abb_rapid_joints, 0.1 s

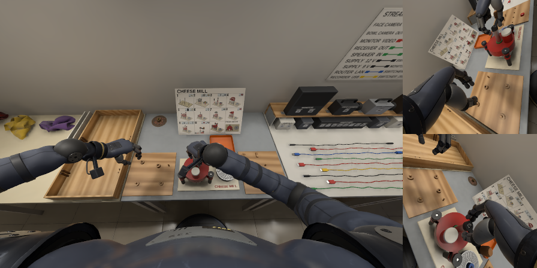R joints 26 19 -61 121 13 -85 35, 391 26 1054, -1 -2 -100, 83 55 -2, 32, tips 14 23 124, 23 70 126, 6 70 125, -10 41 63, -22 40 56. L joints 8 85 -38 125 72 -31 -7, 384 295 1073, 1 0 -100, -71 70 -1, 27, tips 15 -26 125, 23 -68 125, 6 -68 125, -10 -40 66, -22 -39 60. Torso joints 924. Base. Head 0 54. Camera 123 0 1625, 58 0 -81, 0 -100 0
T_ROB_R: MoveAbsJ [25.8,18.8,-60.8,120.7,12.6,-84.8,35.3], vmax, fine, tool0;
T_ROB_R: g_MoveTo 32.4;
T_ROB_R: Set_thumb [14.4,22.7,124.5];
T_ROB_R: Set_index [23.3,70.2,125.6];
T_ROB_R: Set_middle [6.3,70.0,124.9];
T_ROB_R: Set_ring [-9.9,41.2,62.5];
T_ROB_R: Set_little [-21.9,40.1,56.5];
T_ROB_L: MoveAbsJ [7.6,85.3,-37.7,124.7,72.3,-31.3,-7.0], vmax, fine, tool0;
T_ROB_L: g_MoveTo 27.0;
T_ROB_L: Set_thumb [14.9,-25.8,124.5];
T_ROB_L: Set_index [23.4,-67.5,125.4];
T_ROB_L: Set_middle [6.4,-68.1,125.3];
T_ROB_L: Set_ring [-9.8,-40.1,65.8];
T_ROB_L: Set_little [-21.6,-39.2,59.9];
Set_torso [923.6];
Set_base [0.0,0.0,0.0];
Set_head [0.0,54.3];

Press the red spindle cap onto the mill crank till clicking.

T_ROB_R: g_MoveTo 32.8;
T_ROB_R: Set_thumb [14.5,22.3,124.5];
T_ROB_R: Set_index [23.3,70.8,125.6];
T_ROB_R: Set_middle [6.3,69.8,124.9];
T_ROB_R: Set_ring [-9.9,41.1,65.7];
T_ROB_R: Set_little [-21.6,39.9,58.3];
T_ROB_L: g_MoveTo 27.6;
T_ROB_L: Set_thumb [15.1,-25.8,124.5];
T_ROB_L: Set_index [23.7,-68.3,125.4];
T_ROB_L: Set_middle [6.5,-68.1,125.3];
T_ROB_L: Set_ring [-9.9,-40.1,65.4];
T_ROB_L: Set_little [-21.4,-39.3,59.9];
Set_base [0.0,-0.2,0.0];
